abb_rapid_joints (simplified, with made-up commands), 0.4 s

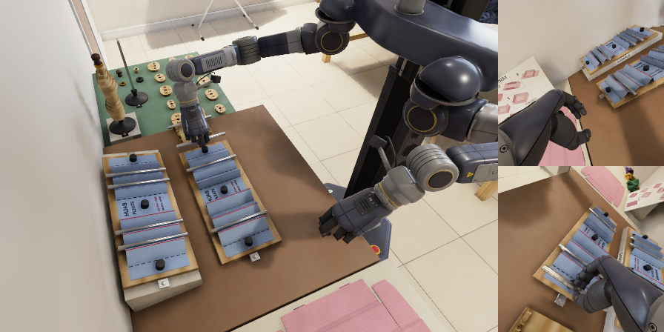R joints 36 72 -70 64 88 -89 -66, 551 -196 64, 0 -21 -98, 0 98 -21, 7, tips 15 33 124, 24 56 125, 7 55 125, -9 41 58, -21 41 53. L joints 106 102 -88 128 91 -42 29, 383 311 169, 8 -17 -98, -100 0 -8, 27, tips 15 -26 124, 23 -68 125, 7 -68 125, -10 -40 66, -21 -39 60. Torso joints 492. Base. Camera 706 585 790, -26 -62 -74, -92 39 -1
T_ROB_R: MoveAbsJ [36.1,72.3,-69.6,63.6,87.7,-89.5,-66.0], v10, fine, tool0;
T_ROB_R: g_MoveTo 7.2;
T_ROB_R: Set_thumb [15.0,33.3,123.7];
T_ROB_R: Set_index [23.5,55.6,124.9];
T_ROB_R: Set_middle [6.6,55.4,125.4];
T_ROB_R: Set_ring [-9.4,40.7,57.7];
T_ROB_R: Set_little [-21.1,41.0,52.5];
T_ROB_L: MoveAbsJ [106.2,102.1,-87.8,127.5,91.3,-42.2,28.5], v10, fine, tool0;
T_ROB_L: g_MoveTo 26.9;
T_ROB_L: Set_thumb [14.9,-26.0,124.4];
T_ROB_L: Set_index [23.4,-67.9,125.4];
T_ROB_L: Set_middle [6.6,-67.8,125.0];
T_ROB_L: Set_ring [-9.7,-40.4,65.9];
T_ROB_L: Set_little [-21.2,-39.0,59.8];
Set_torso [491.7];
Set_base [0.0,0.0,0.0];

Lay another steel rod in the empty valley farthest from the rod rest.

T_ROB_R: MoveAbsJ [26.5,70.3,-68.3,64.8,87.9,-83.5,-57.2], v300, fine, tool0;
T_ROB_R: g_MoveTo 0.0;
T_ROB_R: Set_thumb [16.0,46.0,119.9];
T_ROB_R: Set_index [22.6,49.0,122.2];
T_ROB_R: Set_middle [6.2,48.5,122.5];
T_ROB_R: Set_ring [-10.0,41.6,56.4];
T_ROB_R: Set_little [-21.2,41.7,51.6];
T_ROB_L: MoveAbsJ [106.3,102.0,-88.0,127.6,91.1,-42.1,28.5], v10, fine, tool0;
T_ROB_L: g_MoveTo 27.1;
T_ROB_L: Set_thumb [15.0,-26.5,124.4];
T_ROB_L: Set_middle [6.6,-67.9,125.0];
T_ROB_L: Set_ring [-9.7,-40.4,66.0];
T_ROB_L: Set_little [-20.6,-38.9,59.1];
Set_torso [492.7];
Set_base [-0.1,-0.2,0.0];
